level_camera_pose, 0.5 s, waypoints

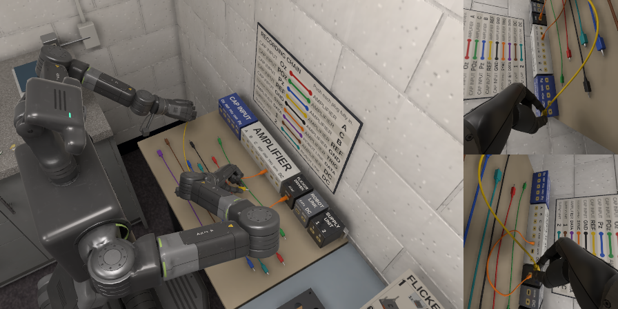R 27 1091 687, 70 70 -10, 21 -6 98, 1, tips 14 34 125, 16 55 126, 6 45 63, -10 42 56, -22 42 51. L -159 1093 1018, 31 70 64, -92 7 38, 0, tips 13 -36 124, 16 -56 126, 6 -46 63, -10 -42 56, -22 -42 51. Base. Camera 1209, 0 80 60, 100 0 0
R507773422570570490521494598001t500500500i500500500m500500500r500500500l500500500 L460773505531570564408507538000t500500500i500500500m500500500r500500500l500500500 B500500500

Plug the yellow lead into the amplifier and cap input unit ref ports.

R510774444570570513488493599000t504521493i504480492r500501499l501499501 L472775511549571551423507564000t503485495i502515494l501501501
